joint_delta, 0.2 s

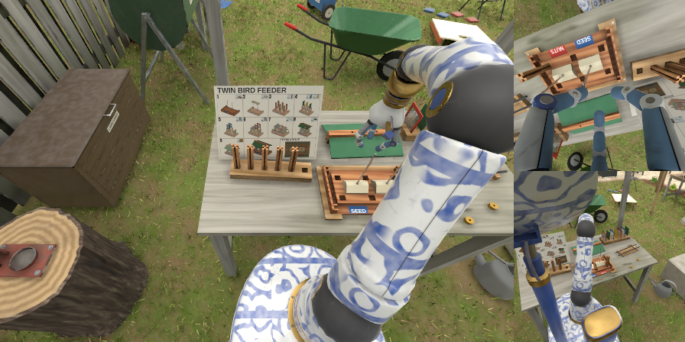R joints 34 26 13 90 -6 65 -62, 503 -197 1068, 0 1 -100, 74 68 1, 40, tips 0 -28 147, 25 14 146, -24 14 147. Torso joints 578. Base. Head 0 54. Camera 13 151 1593, 59 0 -81, 0 -100 0

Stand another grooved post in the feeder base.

R453503536505482496463501i500500500m500500500 B500500500 E500500
